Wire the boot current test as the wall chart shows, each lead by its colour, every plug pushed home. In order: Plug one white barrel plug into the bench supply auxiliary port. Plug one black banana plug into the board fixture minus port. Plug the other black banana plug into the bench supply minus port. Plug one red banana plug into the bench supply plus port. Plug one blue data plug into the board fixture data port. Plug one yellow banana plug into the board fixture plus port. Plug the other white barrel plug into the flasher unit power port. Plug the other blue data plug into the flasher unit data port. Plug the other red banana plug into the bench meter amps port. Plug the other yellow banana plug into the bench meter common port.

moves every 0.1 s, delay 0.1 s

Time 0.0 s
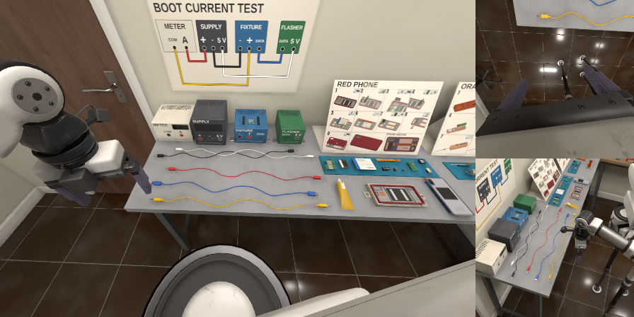C549 R438586298500600500597500523110e420547210

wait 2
R503501502501499499500
R507502505502499496500
R511503508503498494500e498503502
R515504510504497492500e498503502
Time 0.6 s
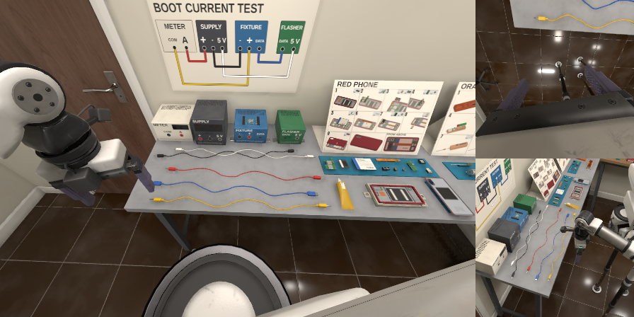C549 R440586299504600502597496525110e419548211

R520504513505495489500e498504502
R525503516506494486500e496507503
R529502519506493483500e495509505
R533499521506492481500e494510505
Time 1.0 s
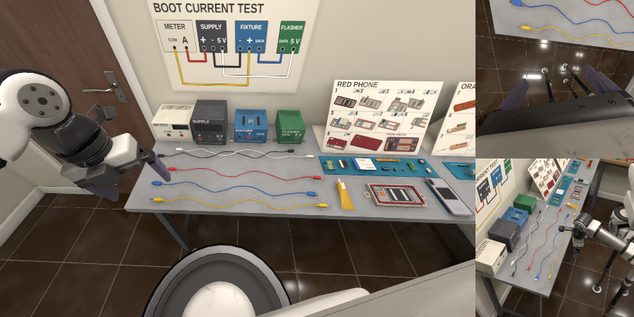C549 R449588305520597510592478531110e418550212

R536496523506490478500e494511505
R539492525505488475500e493513506
R540487526504486472500e493515506
R540481527502484469500e493516507
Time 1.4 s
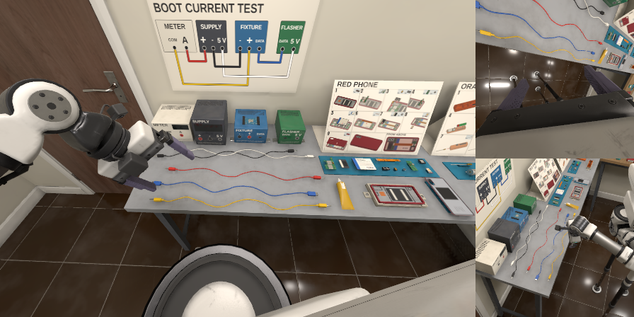C549 R465585314549585521574447542110e416554215

R539475529500483466500e492517508
R536470530498482463500e492519508
R530465532495480460500e493519509
R523462534492480458500e493519510
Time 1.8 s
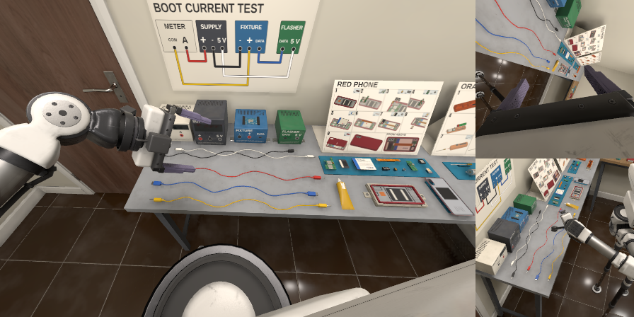C549 R481575327576553536527422557110e412560218

R514461535488479456500e493522511
R505463537484479453500e493524511
R495467539481479451500e494525512
R485475542477480451500e494523513
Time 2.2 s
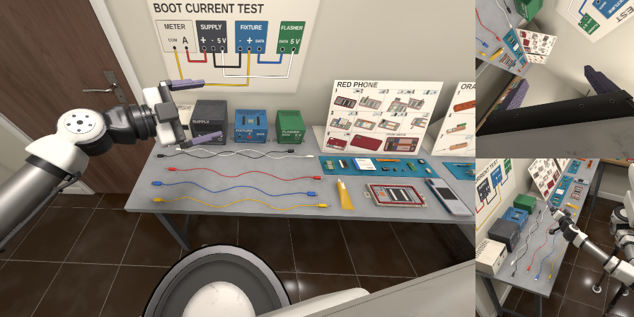C549 R486559342583510555461441570110e410568223

R476486544474480450500e495524514
R470499544471480449500
R466515543468481449500
R466532541466481450500
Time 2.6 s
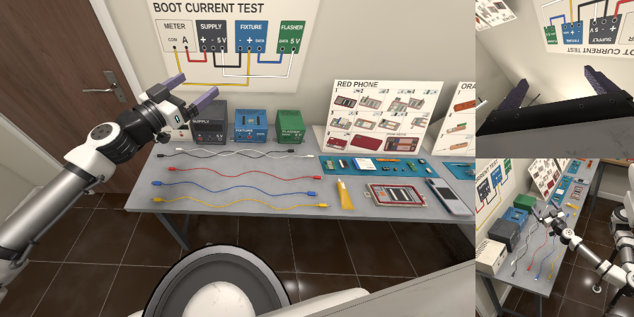C549 R477554360560484578423515562110e407577229

R469549536464481451500
R474562529462481453500e499523516
R479569521461481456500e500518518
R482571512461479460500
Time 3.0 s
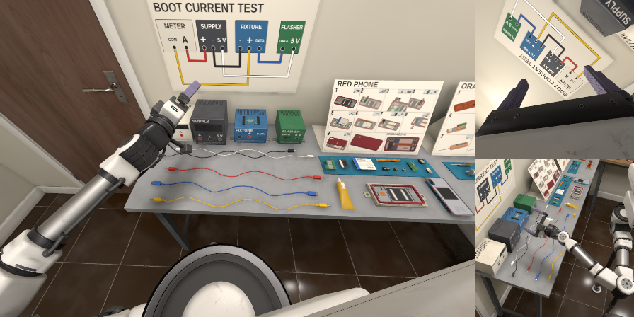C549 R465576375530501595449585515110e407587236

R483565504463477463500
R483552497467475465500e499499517
R483537494471473468500e498492518
R486525493476472470500e498489520
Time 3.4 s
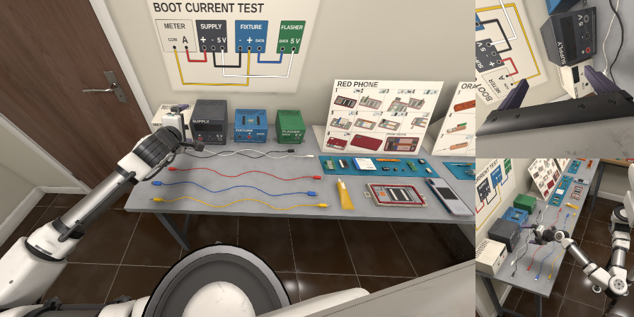C549 R458601376509541591505591459110e406591243

R490517493481472472500e499493520
R493512493484472474500e500494521
R496510493486473476500e500495520
R499509492488473477500e502496521
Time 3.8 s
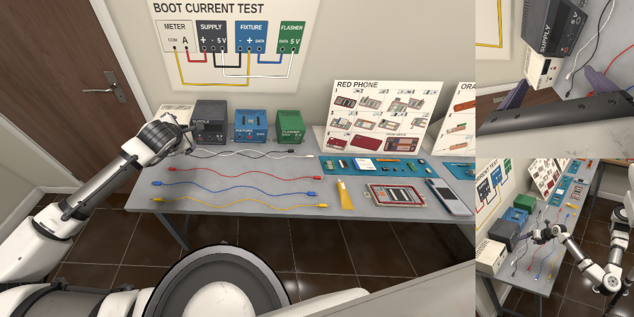C549 R454608373497564577557564449110e406588251

R501508492489474479500e502498520
R503507492489475480500e502499519
R505506492490476482500
R506504492490477484500
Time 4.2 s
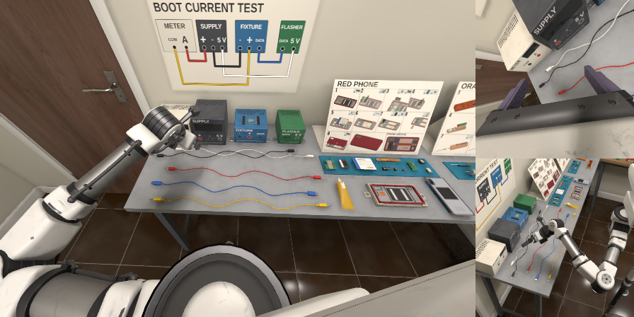C549 R454611369492578563589534469110e407588259

R506504491491478486500
R506503491492480488500
R505503492492482490500
R504502492493483491500
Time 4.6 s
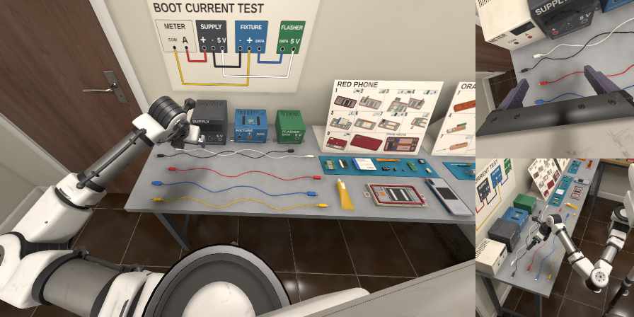C549 R457613366491587549599512495110e408588267

R505501492494485493500
R504500492494486494500
R504500493495488495500
R503500495496490496500
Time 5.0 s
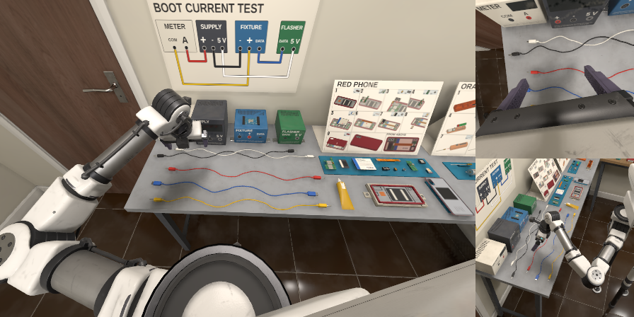C549 R458613362491592539599503517110e409588271

R502500496497492498500
R502500497497495499500e501502505
R502500497498497499500
R501500499499498499500
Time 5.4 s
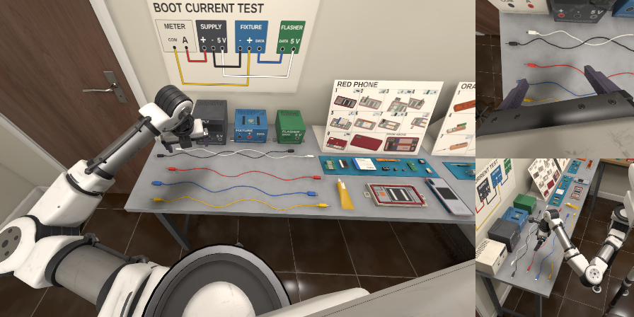C549 R459613361490594534596500527110e410587274

hold
hold
R494505506500495500460
R489510513501490500460
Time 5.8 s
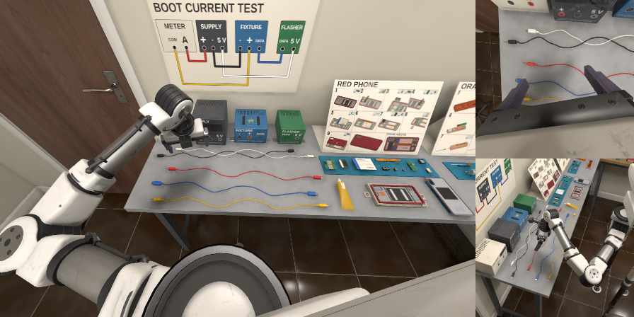C549 R459613361490594533596500528110e410588274

R485515519502486501460
R483516522502484501500
R481517522502483501460
R481517522503482502460
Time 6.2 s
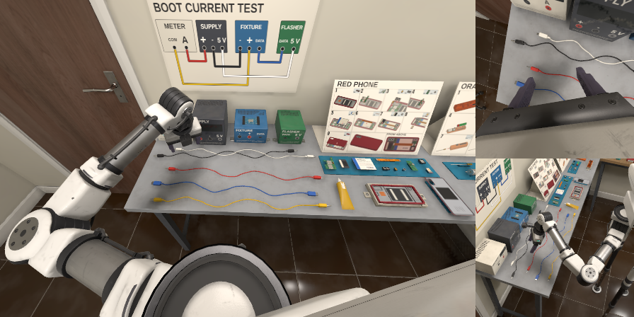C549 R453619369483593532588500548074e411590278

R481518523503482502464e506502514
R481517523502483502500
R481516522502483502500
R481516522502483502500
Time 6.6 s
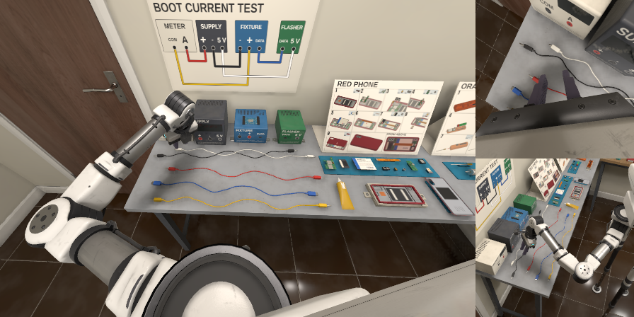C549 R445627379473592529572500569031e414591284

R481516522502483502500
R482515522502483502500
R485512519501485502500e510500517
R488509515501489502500
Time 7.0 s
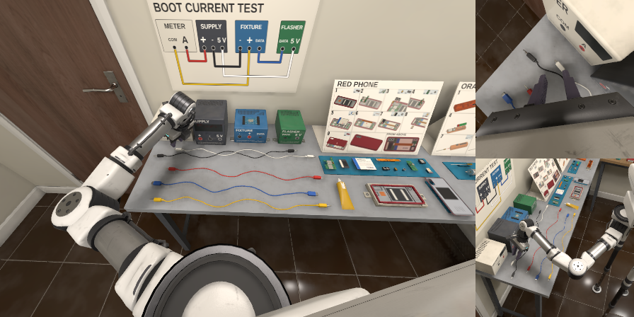C549 R436634389463590521551500586031e419594294

R493504508501494501500
hold
R500500500
R500500500
R500502501
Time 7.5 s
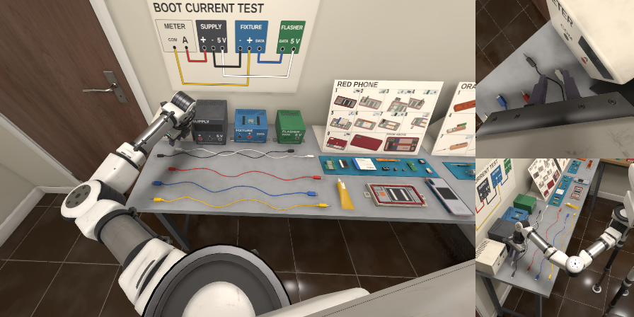C549 R434635391461590520546500589031e421594296

R500510502
R500520504501499499500
R500525505
R500525504e503511500
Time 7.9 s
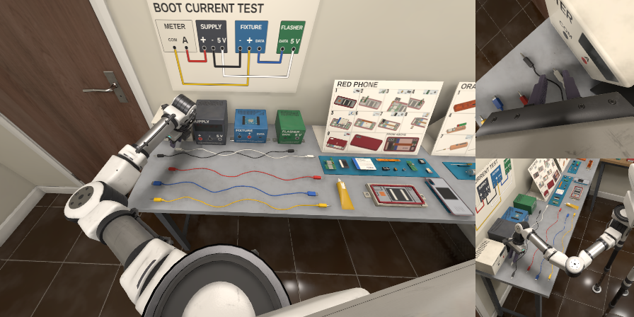C549 R434641392462590520545499589031e422598296

R500521502e502507500
R500516501
R500509500
hold
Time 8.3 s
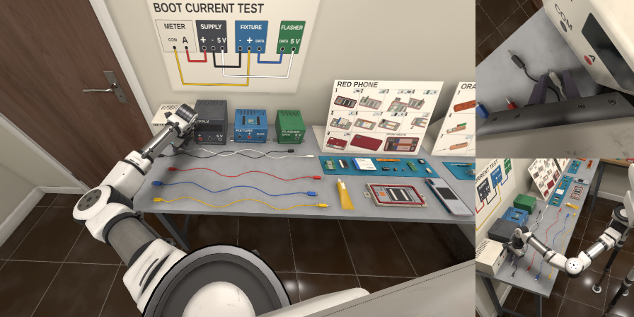C549 R434649393462590521545499589031e422600296

hold
R500501500500500500469
hold
hold
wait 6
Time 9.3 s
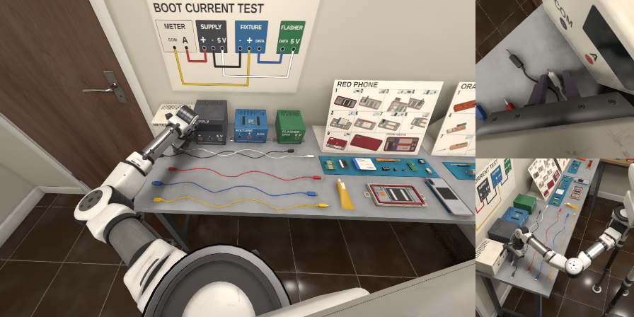C549 R435649393462590521545499589019e422600296

hold
hold
hold
R499494493500501500500
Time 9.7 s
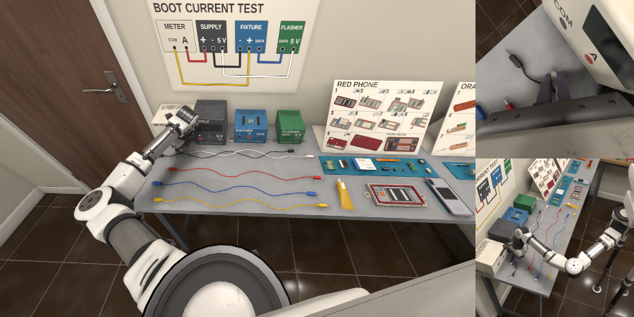C549 R435649393462590521545499589011e422600296

R500486486500503500500
R502479481500509500500
R504476479500515500500e483490474
R510477479500519500500e484489474
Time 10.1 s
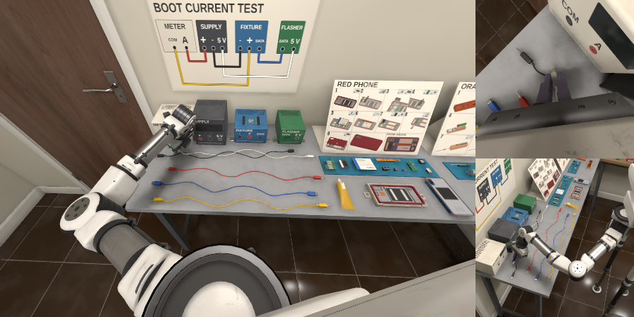C549 R435643387464590524553499585011e419599291

R518479481499519500500e489491481
R527485486499519500500e494494489
R533491491499519500500e497496495
R536496495499519500500e499499499
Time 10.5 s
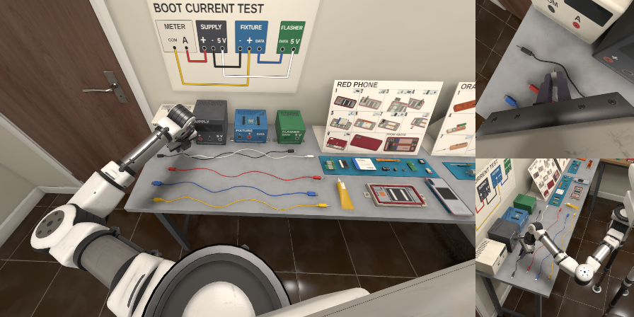C549 R444635380472590533575499566011e414596282

R537500498500519500500e502501504
R539501500500519500500e503502506
R539502501500519500500e504501508
R539502501500519500500e504502508
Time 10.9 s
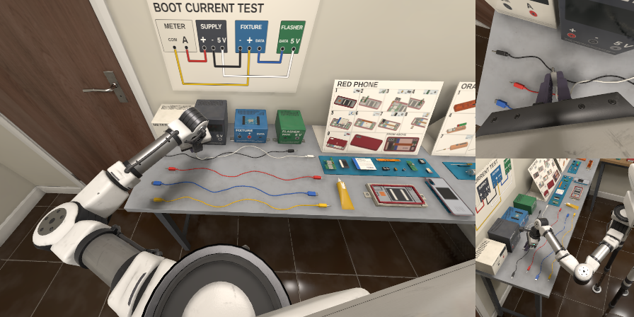C549 R460635379481590540590500543011e414595283

R538503502500519500500e505501510
R537505505500519500500e506501512
R534507510500519500500
R523511518500518500500
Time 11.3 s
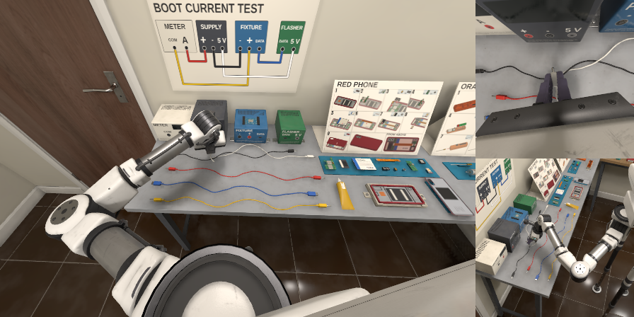C549 R476636380493590544599500516011e417596288

R511512525500516500500
R503509525500511499500
R501504520500505499500
R501501512
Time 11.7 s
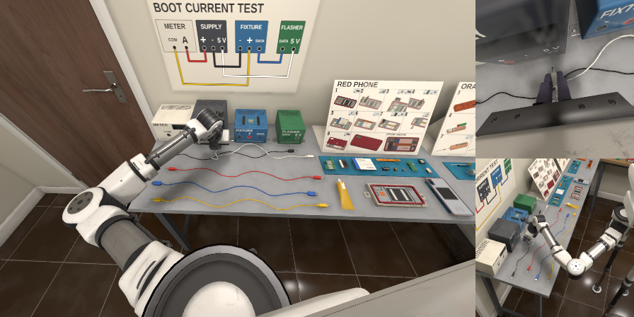C549 R480641389502590544600500497011e420597293

hold
hold
hold
R503500502
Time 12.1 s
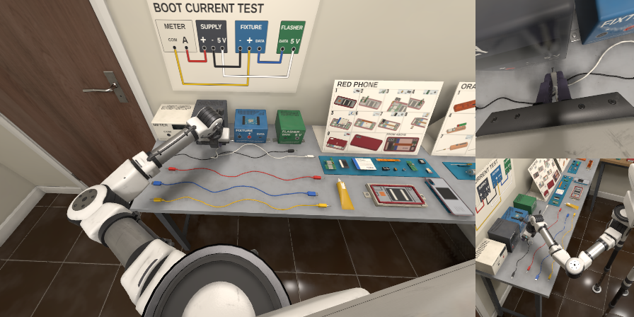C549 R481641391502590544600500496011e421598295

R505500504500500499500
R504500506e502498504
R501500506e501497503
R500499505
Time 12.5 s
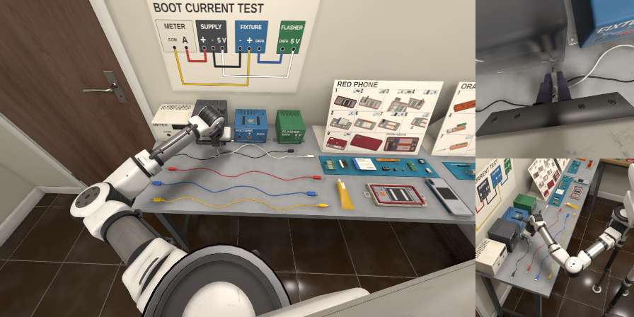C549 R482641393503590544600499496011e422597297

R500500505
R500500505
R500500505
hold
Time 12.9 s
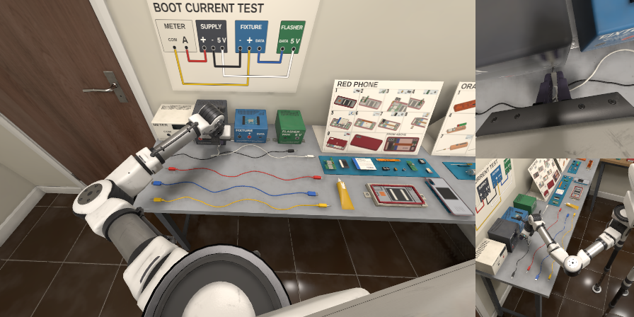C549 R482640395503590544600499496011e423597298

R500500502
hold
hold
R500500504
R500500506
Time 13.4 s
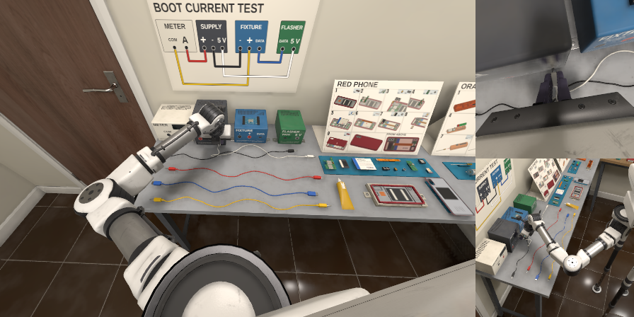C549 R482640396503590543600499496011e423597299

R500500507
R500500508
hold
hold
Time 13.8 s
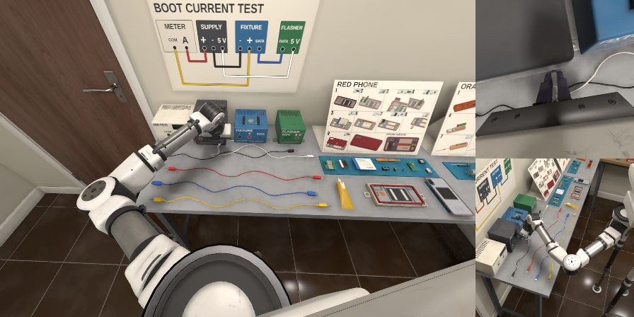C549 R482640397503590543600499496011e424597300

hold
hold
R500500505
R500500506
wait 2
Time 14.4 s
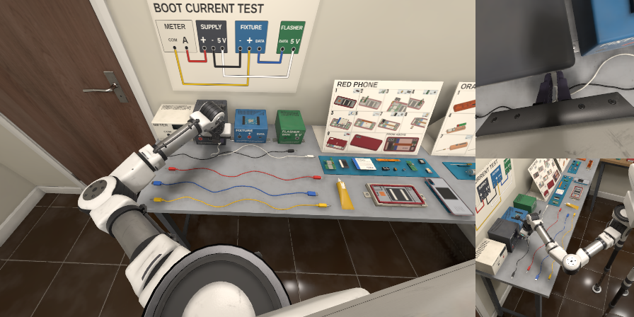C549 R482641398503590542600499496011e425597301

R500500502
R500500498
hold
R500500498
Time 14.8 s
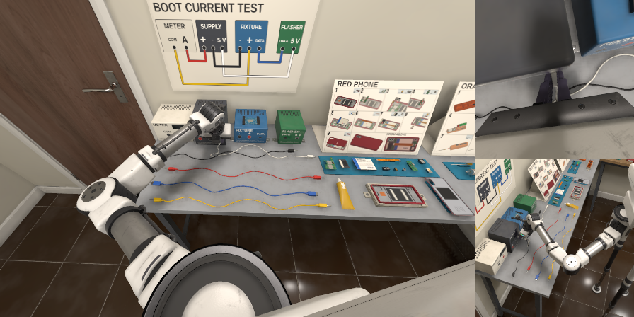C549 R482640397503590544600499496011e424597299

hold
hold
R500500498500500500513
hold
hold
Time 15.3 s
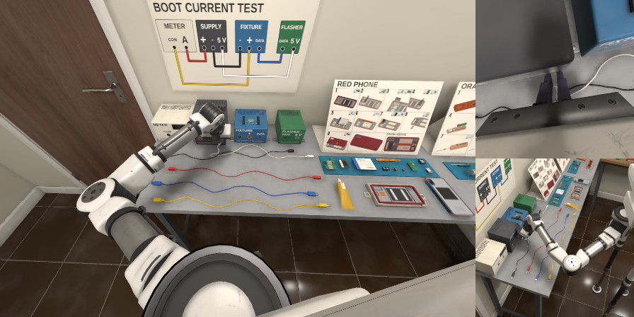C549 R482641397503589545600499496011e424597299

hold
hold
hold
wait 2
R500492493
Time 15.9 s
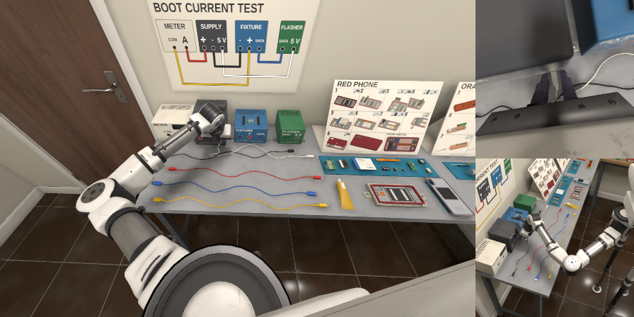C549 R482640397503590544600499496024e424597299

R499483485500501500506e492492491
R500473477500505500500e488485487
R504468474499510500500
R520471477499514500500
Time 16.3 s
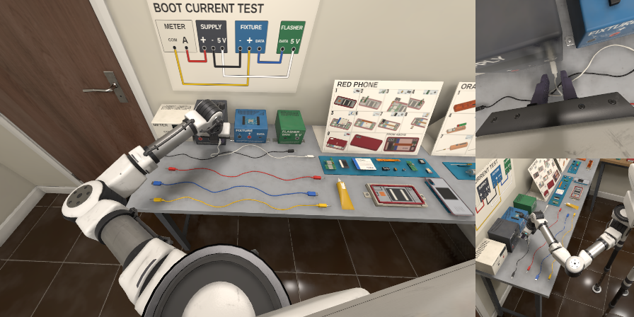C549 R482632390505590544600499492024e421594296

R537478483500517500500
R550490492500518500500e512495519
R555499499499518500500e517495526
R557504502499517500500e522498530
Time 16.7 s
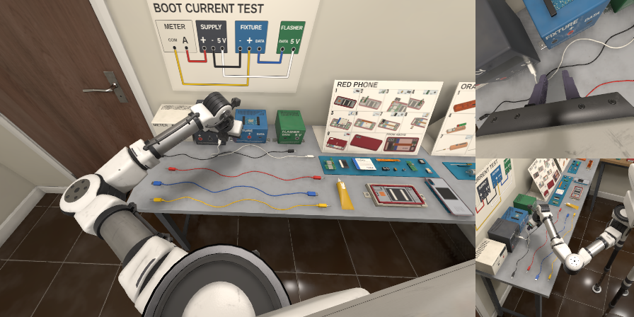C549 R498625384515590542595499468030e421591298

R556505502500517500500e524502529
R556505502500518500500e527503529
R556506502500518500500e528501528
R557506503500517500500e531501528
